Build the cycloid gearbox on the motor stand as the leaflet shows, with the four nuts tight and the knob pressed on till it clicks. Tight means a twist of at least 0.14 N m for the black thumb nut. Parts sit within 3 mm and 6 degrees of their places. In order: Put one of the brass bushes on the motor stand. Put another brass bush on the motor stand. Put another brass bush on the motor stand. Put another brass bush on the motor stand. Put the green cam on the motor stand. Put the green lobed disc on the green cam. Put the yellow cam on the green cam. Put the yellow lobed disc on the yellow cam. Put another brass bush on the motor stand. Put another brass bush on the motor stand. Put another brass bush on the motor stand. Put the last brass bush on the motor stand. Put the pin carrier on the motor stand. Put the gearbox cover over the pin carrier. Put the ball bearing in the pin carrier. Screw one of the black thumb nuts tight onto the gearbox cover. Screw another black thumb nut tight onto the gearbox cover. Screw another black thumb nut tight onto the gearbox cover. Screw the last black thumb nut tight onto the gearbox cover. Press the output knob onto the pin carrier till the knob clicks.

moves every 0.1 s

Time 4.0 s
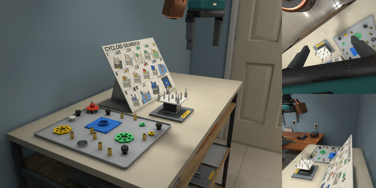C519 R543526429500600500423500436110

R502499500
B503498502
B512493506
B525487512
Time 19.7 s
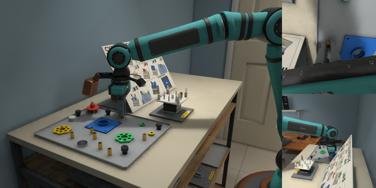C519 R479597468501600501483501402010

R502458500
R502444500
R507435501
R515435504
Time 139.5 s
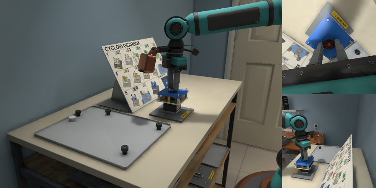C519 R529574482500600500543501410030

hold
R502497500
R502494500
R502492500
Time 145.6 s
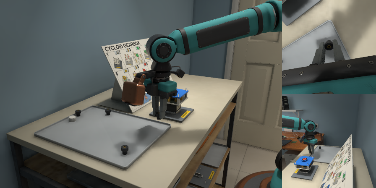C519 R513585444500600501570500429021

R504431511500480500500
R507442527500479500500
R511456545500478500500
R515472560500478500500
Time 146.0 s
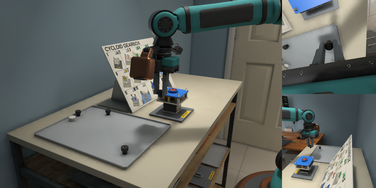C519 R515568453500600500585500447021

R517483568500478500500
R517491571500478500500
R517495572501478500500
R518498573501478500500
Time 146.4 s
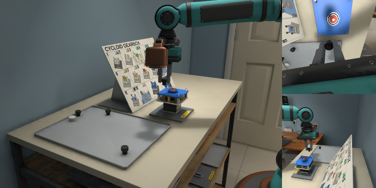C519 R520564474499600499595500469021

R518501571501479500500
R516508561501481500500
R512513548501485500500
R508515530501490499500
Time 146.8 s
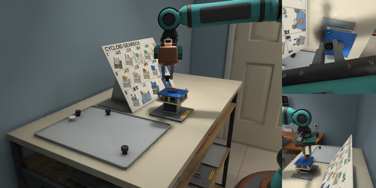C519 R524567493499600499599501488021

R505513517
hold
R502503503
hold
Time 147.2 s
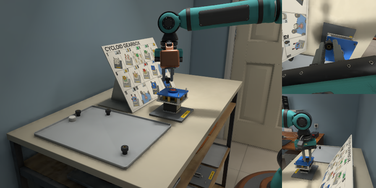C519 R525570495500600500600500491021

hold
hold
R502504500
R503509500
R502512500
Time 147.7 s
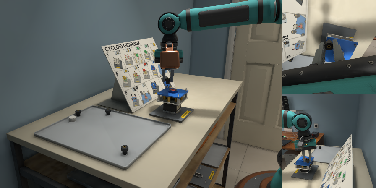C519 R525571496500600500600500491021

R502511500
R501507500500500501500
R501503500500504501500
R502500500500523501500
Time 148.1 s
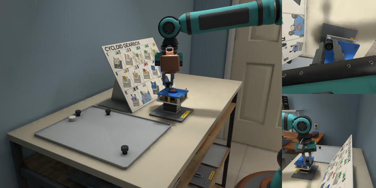C519 R525574496500600500600500491021

R501500500500546500500
R501500500500564500500
R501500500500573500500
R501500500500576500500
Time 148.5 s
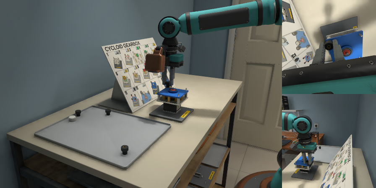C519 R525574496500600500579500439021

R501500500500577500500
R501500500500577500500
R501500500500577500500
R501500500500578500500
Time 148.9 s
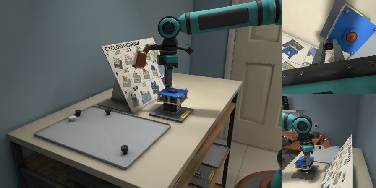C519 R525574495500600500508500400021

R501500500500578500500
R501500500500578500500
R501500500500578500500
R501500500500578500500
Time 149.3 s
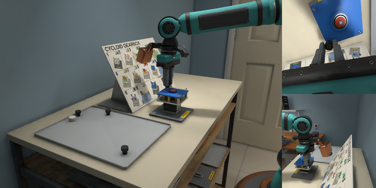C519 R525574495500600500431500427021

R501500500500578500500
R501500500500577500500
R501500500500577500500
R501500500500577500500
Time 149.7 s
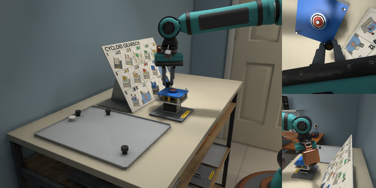C519 R525574495500600500400500502021

R502500500500578500500
R502500500500578500500
R502499500500578500500
R502499500499578500500
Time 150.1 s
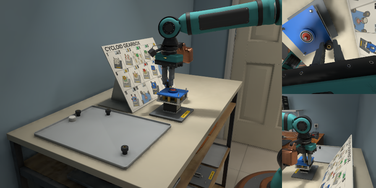C519 R525574495500600500435500576021

R502499500499574500500
R502499500499554500500
R502499500500532500500
hold
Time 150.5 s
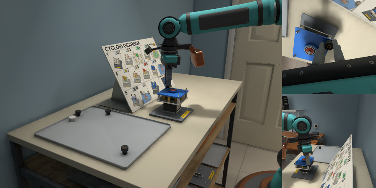C519 R525574495500600500494500600021

hold
hold
hold
hold
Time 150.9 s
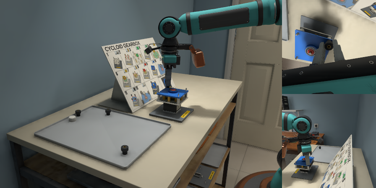C519 R525574495500600500499500600021

R502499500500476500515
R502499500500453500507
R501499500500434500500
R501499500500426500500
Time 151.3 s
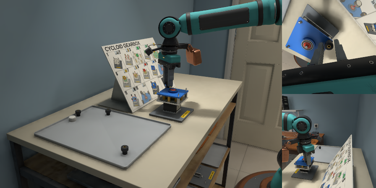C519 R525574495500600500453500588028

R501499500500424500500
R501499500500423500500
R501499500500423500500
R501499500500423500500
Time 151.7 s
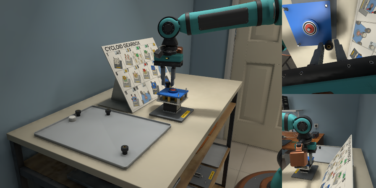C519 R525574496501600499403501525028

R502499500500423501500
R502498500500423501500
R502498500500423501500
R501498500500423501500
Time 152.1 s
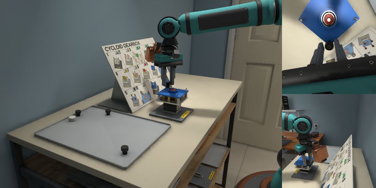C519 R525574495501600500416501445028

R501499500500423501500
R501499501500423501500
R502499501500423501500
R502499501500423500500
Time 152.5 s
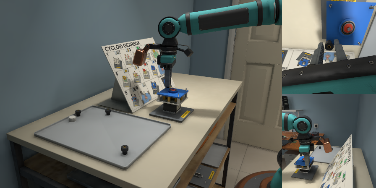C519 R525574496500600500485500401028

R501499500500423500500
R501499500500423500500
R501499500500423500500
R501498500500423500500
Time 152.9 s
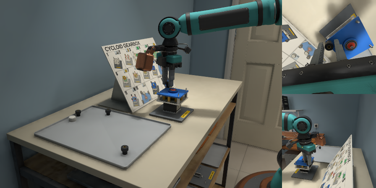C519 R525574496500600501563501422028

R501498500500423500500
R501498500500423500500
R501499500500423500500
R501499500500423500500
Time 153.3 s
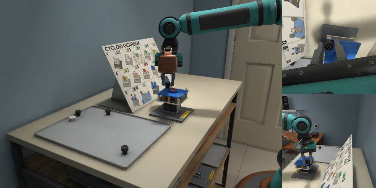C519 R525574496499600501600501494028

R501499500500423500500
R501499500500423499500
R501499500500423499500
R501499500500426499500
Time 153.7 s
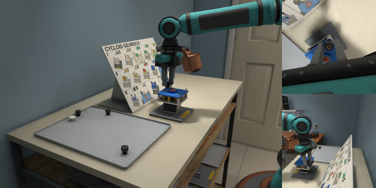C519 R525574496500600500571500570028

R502499500500446500500
R502498499500472500472
R502498499500510500500
R501498500500541500500
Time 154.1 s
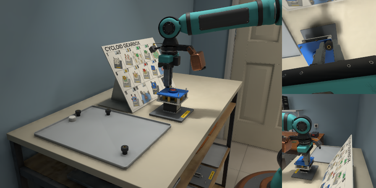C519 R525574496500600500551501586020

R501498500500563500500
R501498500500572500500
R501498500500576500500
R501498500500577500500
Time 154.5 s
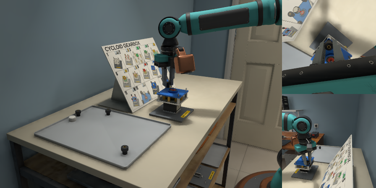C519 R525574496500600500596500527020

R501498500500577500500
R502498500500577500500
R502498500500577501500
R502498500500577501500
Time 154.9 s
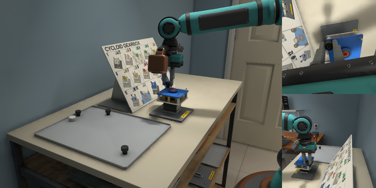C519 R525574496500600500585500447020

R501498500500577501500
R501498500500577500500
R501498500500577500500
R501498500500577500500
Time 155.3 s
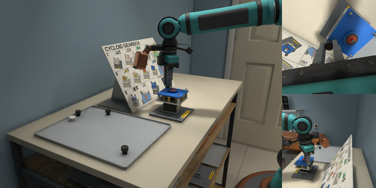C519 R525574496501600500518500402020

R501498500500577501500
R501498500500577500500
R501498500500577500500
R501498500500577500500
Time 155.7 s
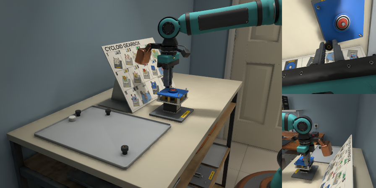C519 R525574496501600499439500421020

R501498500501577500500
R501498500501577500500
R502498500500577500500
R502498500500577500500
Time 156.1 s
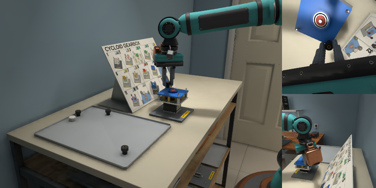C519 R525574496500600500400500492020

R502498500500577500500
R501498500500577500500
R501498500500577500500
R501498500500578500500
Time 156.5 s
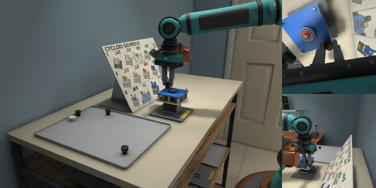C519 R525574496500600500427500569020

R501498500500578500500
R501498500500574500500
R501498500499554500500
hold
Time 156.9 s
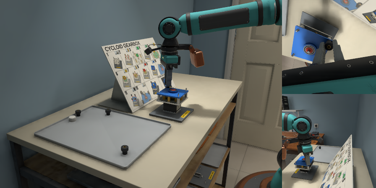C519 R525574496500600500491500600020

R502498500499513500500
hold
hold
hold
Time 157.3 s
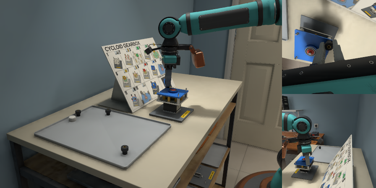C519 R525574496500600500498500600020

R501498500500477500515
R501498500500454500508
R501498500500435500500
R501499500500427500500
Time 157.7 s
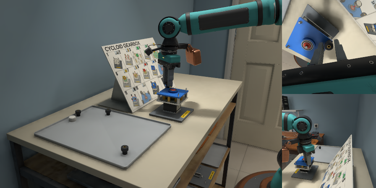C519 R525574496500600499453501588028

R502499500500424500500
R502499499500423500500
R502499500500423501500
R501498500500423501500
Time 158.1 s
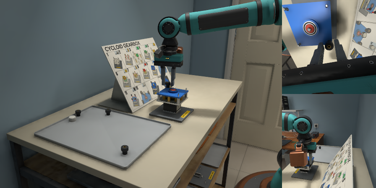C519 R525574495501600499403501525028

R501498500500423501500
R501498500501423501500
R501499500501423501500
R502499500500423501500
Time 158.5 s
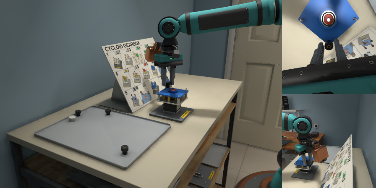C519 R525574495501600500411501454028

R502499500500423500500
R502499500500423500500
R501499500500423500500
R501499500500423500500
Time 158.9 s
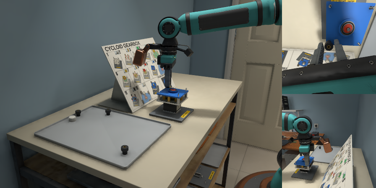C519 R525574495501600500474501403028

R501498500500423500500
R501498500500423500500
R501498500499423500500
R501499501499423500500
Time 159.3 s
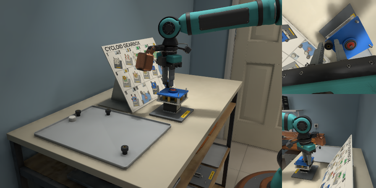C519 R525574495500600501563500422028

R501499501499423500500
R501499500500423500500
R502499500500423500500
R502499500500423500500
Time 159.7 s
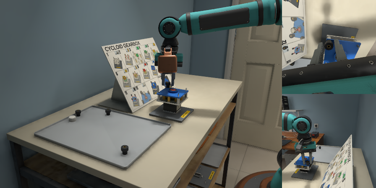C519 R525574495500600500600500494028

R501499500500423500500
R501499500500423500500
R501499500500423500500
R501498500500426500500
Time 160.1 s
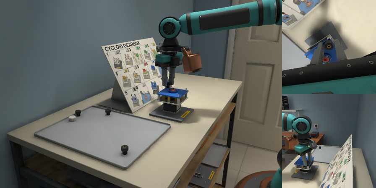C519 R525574496499600500571501570028

R501498500500446500500
R501498500501472500472
R501499500501510500500
R501499500500541500500
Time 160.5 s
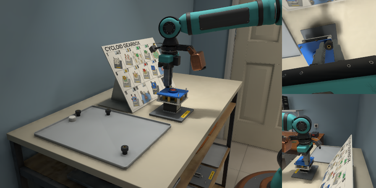C519 R525574496499600500551500586020

R501499500500563500500
R501499500500572500500
R501499500500576500500
R501499500500576500500
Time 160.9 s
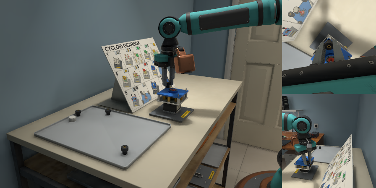C519 R525574496500600500596500527020

R501499500500577500500
R501499500500577500500
R501499500500577501500
R501499500500577501500
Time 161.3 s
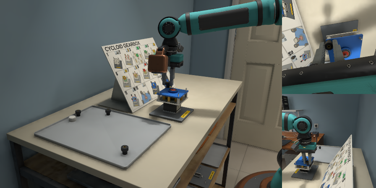C519 R525574496501600500585500447020

R502499500500577501500
R502499500500577501500
R502499500500577501500
R501499500500577501500
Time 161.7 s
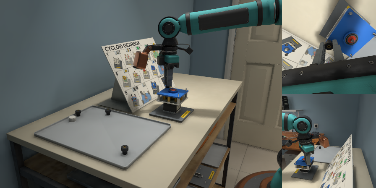C519 R525574496500600500518500402020

R501499500500577500500
R502499500500577500500
R502499500500577500500
R502499500500577500500
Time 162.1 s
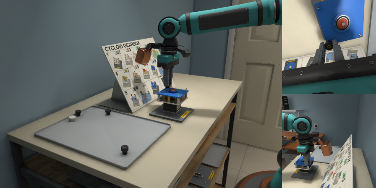C519 R525574496500600500439500421020

R502499500500577500500
R501499500500577500500
R501498500500578499500
R501498500500578499500
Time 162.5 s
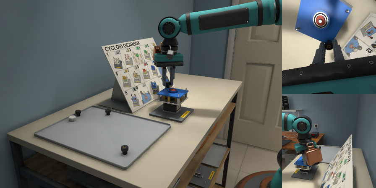C519 R525574496500600500400500492020

R501498500500577500500
R501498500500577500500
R501498500500577500500
R501498500499577500500
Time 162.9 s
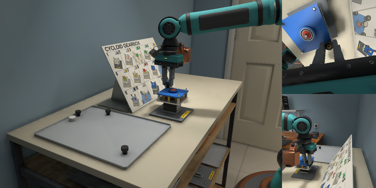C519 R525574496500600500428500569020

R501498500499577500500
R501498500499573500500
R502498500499554500500
R502498500499532500500
